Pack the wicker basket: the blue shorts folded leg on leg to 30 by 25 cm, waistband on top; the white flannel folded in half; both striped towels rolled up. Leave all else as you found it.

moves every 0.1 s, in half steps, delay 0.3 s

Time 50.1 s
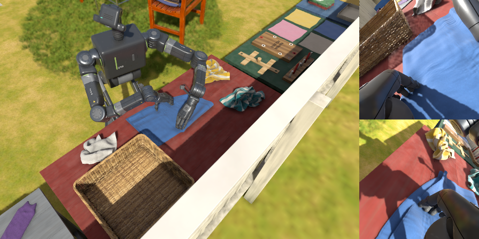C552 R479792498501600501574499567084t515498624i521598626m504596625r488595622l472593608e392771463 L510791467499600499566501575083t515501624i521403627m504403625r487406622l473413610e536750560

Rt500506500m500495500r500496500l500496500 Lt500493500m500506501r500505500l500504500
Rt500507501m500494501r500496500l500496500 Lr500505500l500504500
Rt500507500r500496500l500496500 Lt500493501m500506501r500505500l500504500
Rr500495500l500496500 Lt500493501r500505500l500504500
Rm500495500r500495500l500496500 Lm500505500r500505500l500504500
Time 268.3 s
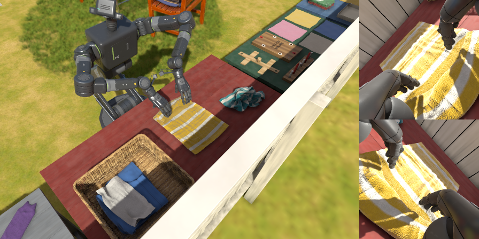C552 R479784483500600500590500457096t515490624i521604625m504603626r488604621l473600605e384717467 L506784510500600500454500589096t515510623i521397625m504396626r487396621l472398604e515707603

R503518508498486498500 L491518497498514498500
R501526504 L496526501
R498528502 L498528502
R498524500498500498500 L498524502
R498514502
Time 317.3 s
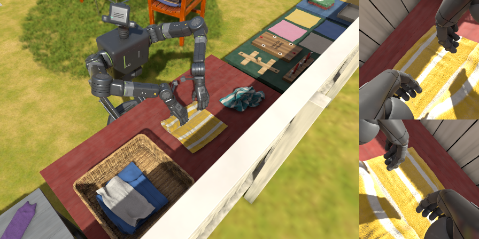C552 R502773460488599511590516460058t515510625i521583625m504583626r487583621l472586609e409701452 L530773487488599512457484589057t515489624i521417625m504417625r488417622l472415609e532699580

R483502517476500476500 L483500517476500478500
R483502517478500477500 L483502517478500477500
R482502515480500479500 L483504517478500479500
R486504514483500483500 L484504513483500483500
R491504510488500488500 L489502510488500488500
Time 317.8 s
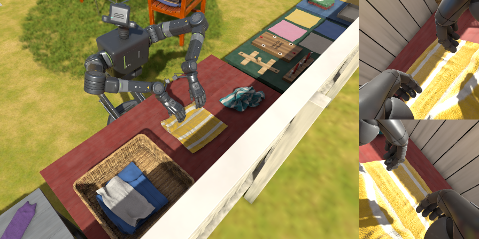C552 R499773463508599492591490460058t515510625i521583625m504583626r487583621l472586609e403699451 L527773489507599493457510590057t515489624i521417625m504417625r488417622l472415609e534699587

R495500507493500493500e502502500 L495500505493500493500
hold
hold
L498498502
hold
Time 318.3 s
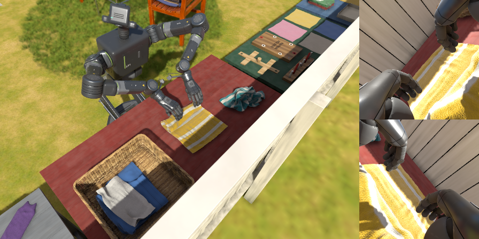C552 R497774465519597482589476462058t515510625i521583625m504583626r487583621l472586609e401702450 L525774491518597482458524588057t515489624i521417625m504417625r488417622l472415609e535702588

R498498502 B501500500
R495498505 L495496505 B502500500
R491498508 L491498508 B504500500
R489498510 L488498510 B507500500
R486498514 L486498513 B509500500
R483498517 L485498517 B511500500
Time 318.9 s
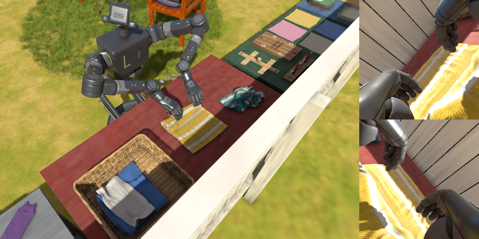C552 R497774465519597482589476462058t515510625i521583625m504583626r487583621l472586609e402701450 L525774491518597482458524588057t515489624i521417625m504417625r488417622l472415609e536702588

R479498518 L481498519e499496504 B512500501
R475496522 L475496522e496492503 B514501501
R475498522 L473498523 B515501500
R474500525 L474500525 B516500500
R474498525 L474498525 B517500500
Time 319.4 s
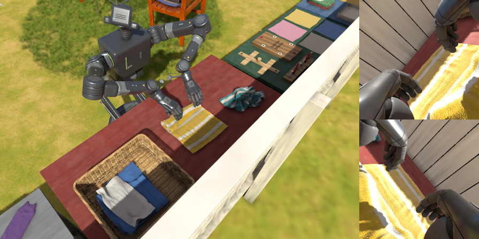C552 R497774465519597482589476462058t515510625i521583625m504583626r487583621l472586609e403701446 L525774491518597482458524588057t515489624i521417625m504417625r488417622l472415609e539702587

R472498525 L472498525 B517500501
R472498525e494496501 L472498525 B517501500
R474498527e496496501 L474498527 B516500501
R474498525e496492503 L474496525 B515500500
R475498522e496496501 L477498522 B514500501
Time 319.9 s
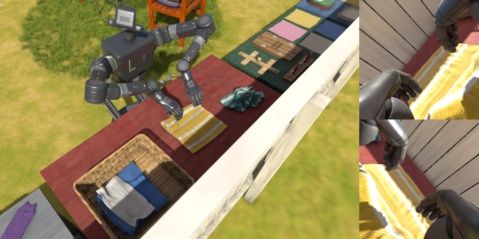C552 R497774465519597482589475462058t515510625i521583625m504583626r487583621l472586609e407701440 L525774491518597482458524588057t515489624i521417625m504417625r488417622l472415609e545701583

R477498520 L477498520 B513501500
R483498517 L483498517 B511500500
R486500514 L484498515 B509500500
R488498512 L488498510 B507500500
R489496510 L489498508 B505500500
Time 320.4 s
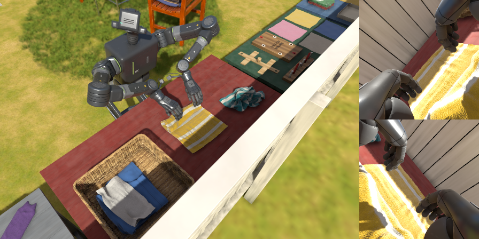C552 R497774465519597482589475462058t515510625i521583625m504583626r487583621l472586609e412700435 L525774491518597482458525587057t515489624i521417625m504417625r488417622l472415609e551701579

L495498505
R496498503
hold
hold
hold
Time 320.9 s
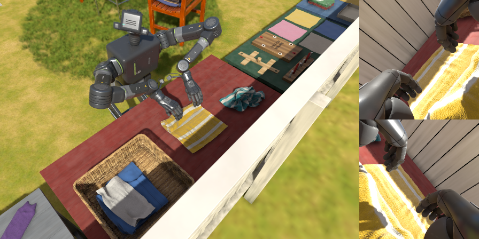C552 R497774465519597482589476462058t515510625i521583625m504583626r487583621l472586609e414700433 L525774491518597482458524588057t515489624i521417625m504417625r488417622l472415609e553701576

R496508503502500502500t500501500i500499500m500499500r500499500l500497500 L498508502502500502500t500498500i500502500m500501500r500501500l500501500
R495518507505500505500t500505500i500495500m500495500r500495500l500493500 L496518503505500503500t500494500i500506500m500505500r500505500l500505500
R493532507508500509500 L497534505507500507500
R493544507510500511500t500504500i500495500m500495500r500495500 L497546505510500511500t500495500i500504500m500505500r500505500l500505500
R495552505510500511500t500501500i500499500m500499500e515524493 L499554504510500511500t500496500m500501500
